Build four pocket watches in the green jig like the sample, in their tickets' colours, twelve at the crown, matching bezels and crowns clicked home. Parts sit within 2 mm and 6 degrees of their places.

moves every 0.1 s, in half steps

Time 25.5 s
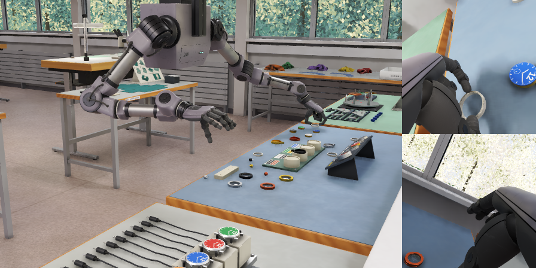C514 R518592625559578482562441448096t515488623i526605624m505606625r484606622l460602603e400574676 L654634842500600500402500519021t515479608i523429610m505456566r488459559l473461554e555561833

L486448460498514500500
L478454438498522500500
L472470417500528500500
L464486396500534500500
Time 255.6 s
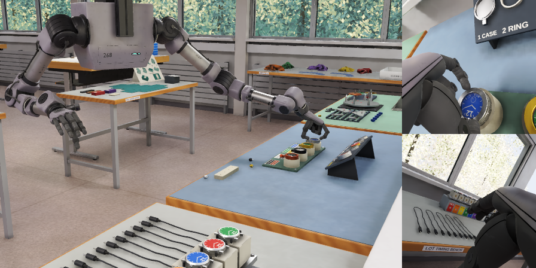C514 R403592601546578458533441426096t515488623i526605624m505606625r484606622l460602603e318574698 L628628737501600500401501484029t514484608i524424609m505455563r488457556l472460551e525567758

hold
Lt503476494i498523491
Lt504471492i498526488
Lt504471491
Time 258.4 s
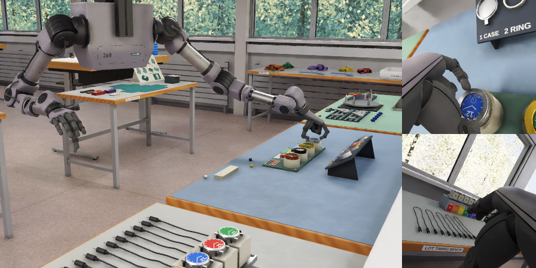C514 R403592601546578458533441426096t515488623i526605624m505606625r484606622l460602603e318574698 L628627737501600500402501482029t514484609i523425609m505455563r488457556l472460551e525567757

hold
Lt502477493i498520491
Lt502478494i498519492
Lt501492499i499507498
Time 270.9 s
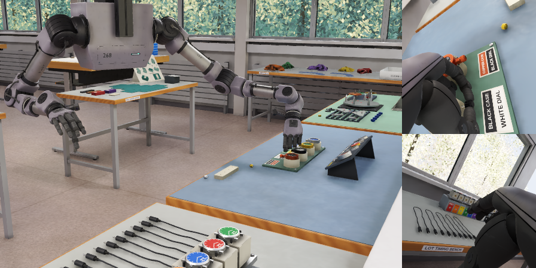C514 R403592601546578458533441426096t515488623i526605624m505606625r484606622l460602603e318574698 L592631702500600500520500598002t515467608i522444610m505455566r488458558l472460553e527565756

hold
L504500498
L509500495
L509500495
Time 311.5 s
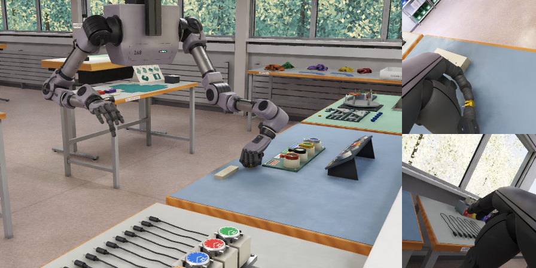C514 R426592641545578458533441426096t515488623i526605624m505606625r484606622l460602603e341574739 L551640673500600500585500552001t515466608i522445609m505456568r489460560l473462554e520576739

hold
L500496500t501495498i500505497m500500497r500499498l500499498
L500490500t501496498m500500497r500499498
L500482502i500504498
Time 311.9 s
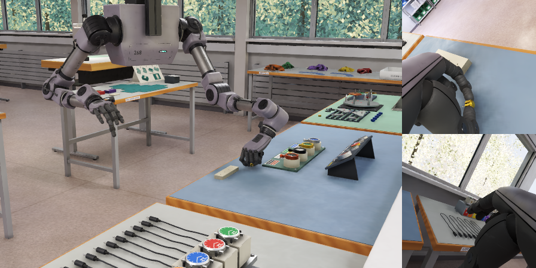C514 R426592641545578458533441426096t515488623i526605624m505606625r484606622l460602603e341574739 L551638673500600500585500552001t515466608i522445609m505456564r488459557l473461552e520577739

L504472502m500499499r500498499l500499499
L511458507500496498500
L525446516500490500500t501496499m500500501r500499501l500499500
L543446530500484500500t501497499
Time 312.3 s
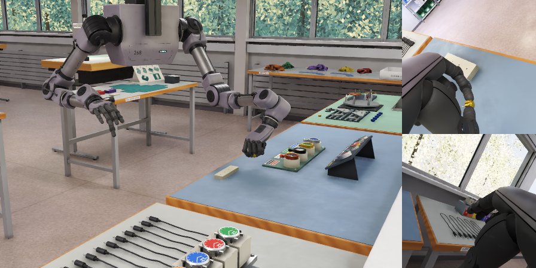C514 R425592641545578458533441426096t515488623i526605624m505606625r484606622l460602603e341574739 L555628676500600500583500556001t515466608i522445610m505456564r488457557l472460552e521578742

L566454545500476500500r500501501l500500501
L583470556500470500500i500503498m500500501
L592486563500466502500
L598494568500464502500r500500501
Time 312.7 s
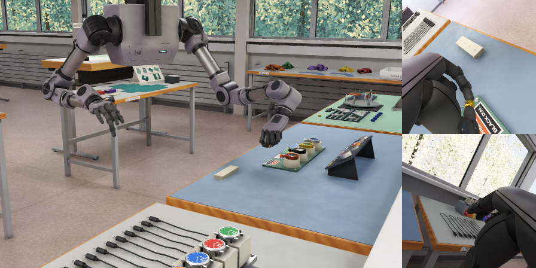C514 R426592641546578458533441426096t515488623i526605624m505606625r484606622l460602603e341574739 L573623688500600500567500574001t515467608i522445609m505456565r488458558l472460553e531578755

L598498566500462500500i500503499
L598502568500462500500
L598502568500464500500
L598500566500464498500
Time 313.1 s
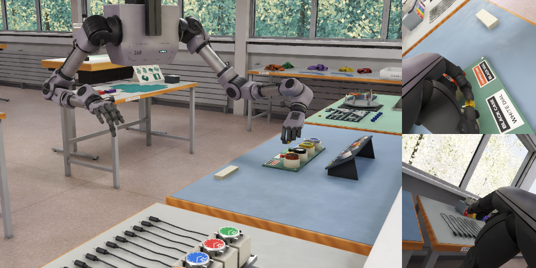C514 R426592641546578458533441426096t515488623i526605624m505606625r484606622l460602603e341574739 L592623701499600500548500588001t515467608i522445610m505456565r488458559l472460553e542574769

L596498564500464498500
L583500556498468500500
L568500547498474498500
L547500533500482498500
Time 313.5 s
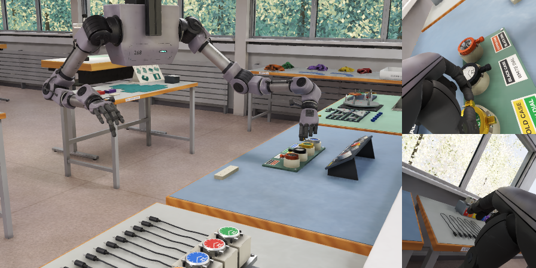C514 R426592641545578458533441426096t515488623i526605624m505606625r484606622l460602603e341574739 L612622715500600500523500597001t515467608i522445610m505456565r488458559l472460553e550568776

L528500519500490500500
L511500507500496500500
hold
hold
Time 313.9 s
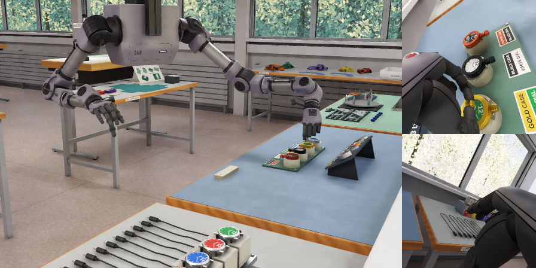C514 R426592641545578458533441426096t515488623i526605624m505606625r484606622l460602603e341574739 L614622716500600500520500598001t515467608i522445610m505456565r488458559l472460553e551567777

hold
L496500502
L489500507
L479502514
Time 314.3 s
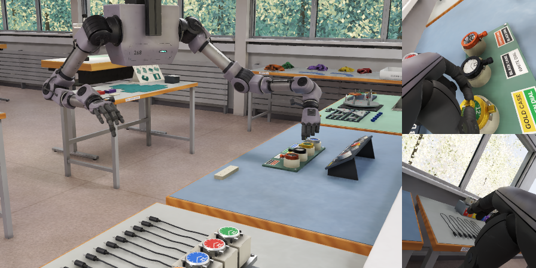C514 R426592641545578458533441426096t515488623i526605624m505606625r484606622l460602603e341574739 L612622717500600500520500598001t515467608i522445610m505456565r488458559l472460553e551567779

L468504519500498500500
L464512521
L464522521
L475528514
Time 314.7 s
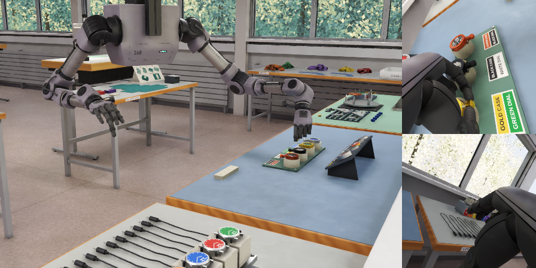C514 R426592641545578458533441426096t515488623i526605624m505606625r484606622l460602603e341574739 L606625721500600500520500598001t515467608i522445610m505456565r488458559l472460553e547571790

L485528507
L494524503
L498518502
L500510500
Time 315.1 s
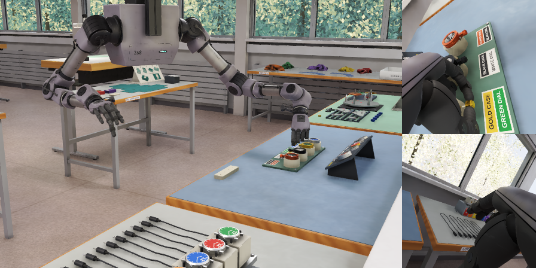C514 R426592641545578458533441426096t515488623i526605624m505606625r484606622l460602603e341574739 L604631722500600500520500598001t515467608i522445610m505456565r488458559l472460553e545573790

L500504498
L500502500
hold
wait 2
L504500498
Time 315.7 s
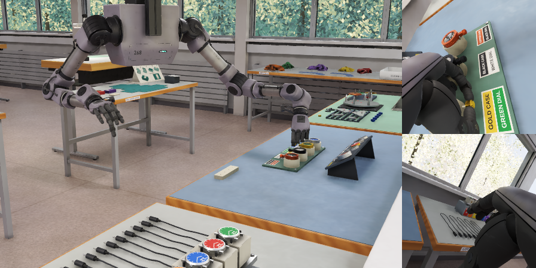C514 R426592641545578458533441426096t515488623i526605624m505606625r484606622l460602603e341574739 L604631722500600500520500598001t515467608i522445610m505456565r488458559l472460553e545573790

L508500497
L509500495
L507498495
L504498498
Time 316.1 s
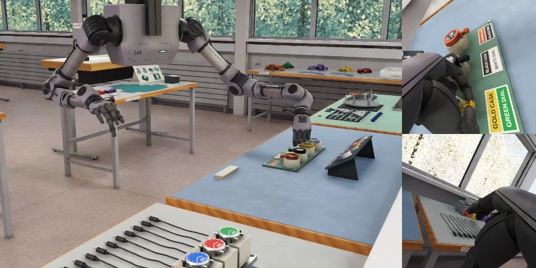C514 R426592641545578458533441426096t515488623i526605624m505606625r484606622l460602603e341574739 L605631721500600500520500598001t515467608i522445610m505456565r488458559l472460553e546573788

L504496500
L502498500
hold
L500504498
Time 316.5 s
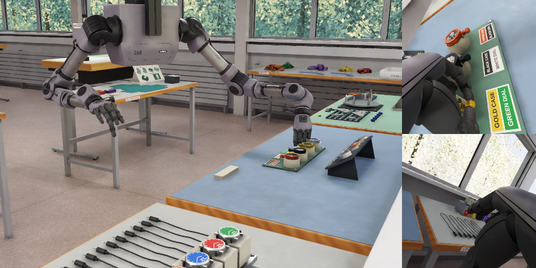C514 R426592641545578458533441426096t515488623i526605624m505606625r484606622l460602603e341574739 L606631721500600500520500598001t515467608i522445610m505456565r488458559l472460553e546572787

L500506496
L502502496
L504498498
hold
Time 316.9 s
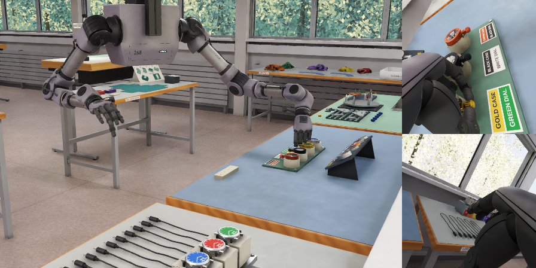C514 R426592641545578458533441426096t515488623i526605624m505606625r484606622l460602603e341574739 L606631721500600500520500598001t515467608i522445610m505456565r488458559l472460553e546572786

hold
hold
hold
L502500500
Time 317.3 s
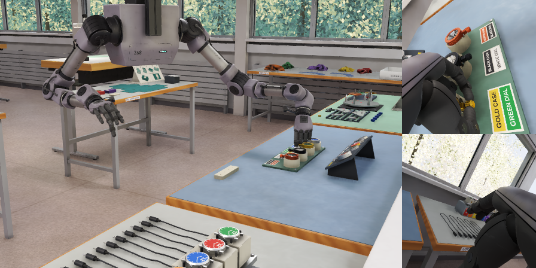C514 R426592641545578458533441426096t515488623i526605624m505606625r484606622l460602603e341574739 L606631721500600500520500598001t515467608i522445610m505456565r488458559l472460553e546572786

L504500498
hold
hold
hold
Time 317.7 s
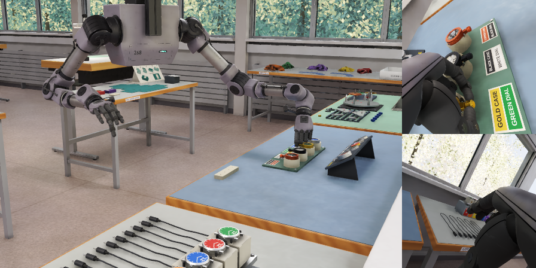C514 R426592641545578458533441426096t515488623i526605624m505606625r484606622l460602603e341574739 L607631720500600500520500598002t516467608i522444610m505456565r488458559l472460553e546572785

Lt501498499i500502499
Lt501500500i500501500
Lt500501500i500499500
hold
Lt500501500i500499500
Lt500502500i500498500
Lt500506500i501494500
Lt500504500i501493500m500501504r500501503l500501503
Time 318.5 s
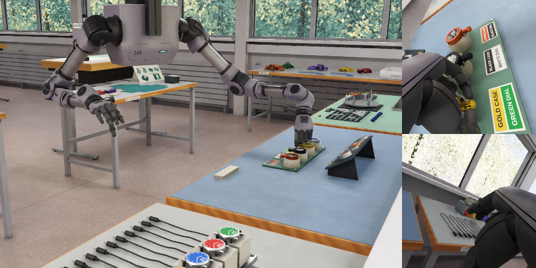C514 R426592641545578458533441426096t515488623i526605624m505606625r484606622l460602603e341574739 L607631720500600500520500598007t515470608i522441610m505456565r488458559l472460553e546572785

Lt500501500i500496500m500500506r500501505l500501504
Lt500498500m500500506r500501505l500501504
L496500502m500500504r500501504l500501504
L489500507m500500503
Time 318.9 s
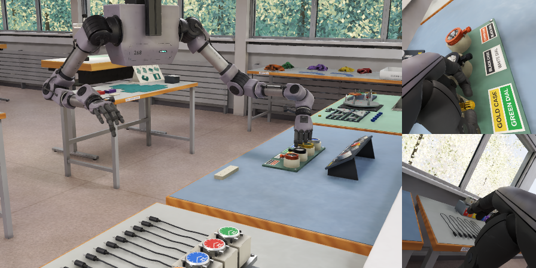C514 R426592641545578458533441426096t515488623i526605624m505606625r484606622l460602603e341574739 L606631721500600500520500598009t515471608i522437610m505457573r489460565l473462558e546572786

L483500512
L482500520r500500501
L490500523
L502500524
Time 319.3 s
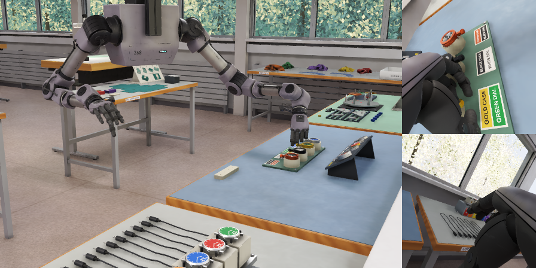C514 R426592641545578458533441426096t515488623i526605624m505606625r484606622l460602603e341574739 L603631724500600500520500598009t516470608i522437610m505456574r489460566l473462559e545573793

L510498517
L511500507
L510500499
L509500495
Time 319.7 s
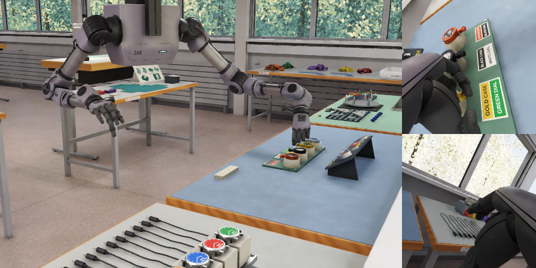C514 R426592641545578458533441426096t515488623i526605624m505606625r484606622l460602603e341574739 L605631726500600500520500598009t516470608i522437610m505456574r489460566l473462559e546571793

L513500493
L515500491
L519498490
L523496488
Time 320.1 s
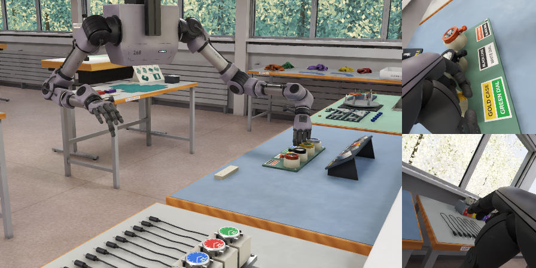C514 R425592642545578458533441426096t515488623i526605624m505606625r484606622l460602603e341574740 L606631725499600500521501598008t516470608i522439609m505456574r489460566l473462559e547571789

L527496489i500498501
L529494489i500497502
L531494489i500496502
Li500495503
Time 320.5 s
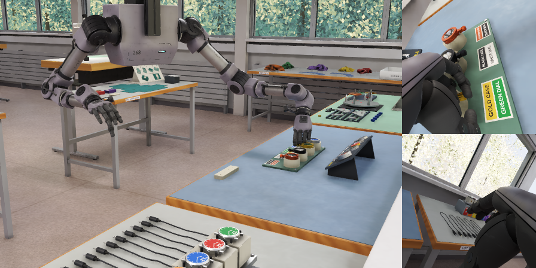C514 R424592642545579458533441426096t515488623i526605624m505606625r484606622l460602603e341574740 L606632725499600500522501598007t516470608i522440607m505456574r489460566l473462559e548570787

L527492493i501494504
L520492498i501493504
L512492501i501493505
L502494504
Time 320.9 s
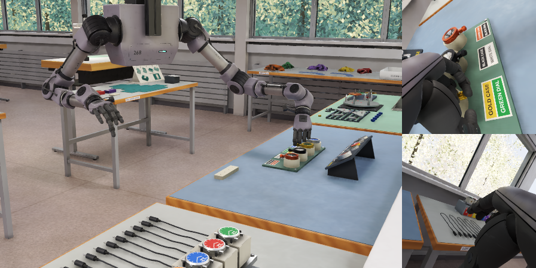C514 R425592642545578458533441426096t515488623i526605624m505606625r484606622l460602603e342574739 L606631726500600499521501598009t516470608i522437610m505456574r489460566l473462559e547571790

L493498505i500495503
L490500503
L484500496i500498500
L485500489i500503498
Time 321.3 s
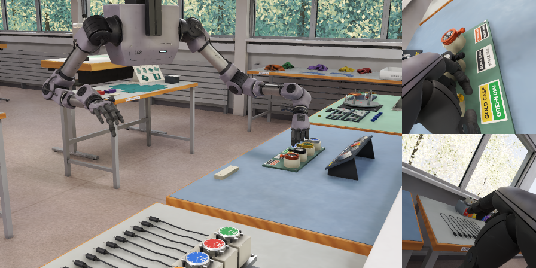C514 R426592641545578458533441426096t515488623i526605624m505606625r484606622l460602603e342574739 L604631726500600500520500598011t516470608i523432612m505456574r489460566l473462559e546572794

L494500481i500504498
L508502477
L516502477i500502499
L520502484
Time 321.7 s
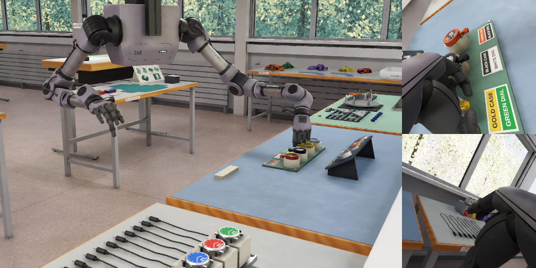C514 R426592641545578458533441426096t515488623i526605624m505606625r484606622l460602603e342574739 L605631721500600500520500598009t516470608i522436610m505456574r489460566l473462559e546573788

L515500491
hold
hold
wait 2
Lt500499500i500502500
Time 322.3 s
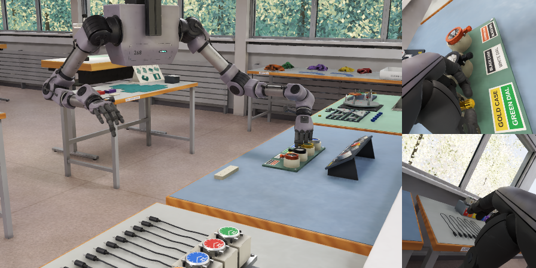C514 R426592641545578458533441426096t515488623i526605624m505606625r484606622l460602603e341574739 L607631720500600500520500598008t516470608i522437610m505456574r489460566l473462559e547572785

Lt500496500i500505500
hold
Lt500496500i500505500
Lt500497500i500505500
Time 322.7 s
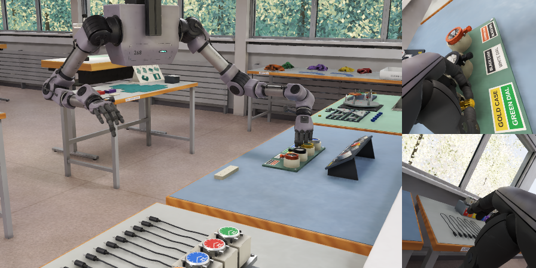C514 R426592641545578458533441426096t515488623i526605624m505606625r484606622l460602603e341574739 L607631720500600500520500598002t516467609i522442610m505456574r489460566l473462559e547572785

Lt500502500i500501500
Lt501499498i500502498m500500499r500500499
Lt501496497i500504496m500500497r500500497l500500497
Li500504498
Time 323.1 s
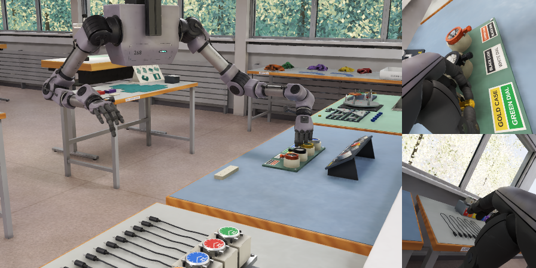C514 R426592641545578458533441426096t515488623i526605624m505606625r484606622l460602603e341574739 L607631720500600500520500598001t516466607i522444609m505456572r489460564l473462557e547572785

L498500502t501495499i500504499m500500497r500500497
L496500502m500500497r500500497l500500498
L494502503i500505498m500500497r500500497l500500498
L494502503m500500497r500500497l500500498
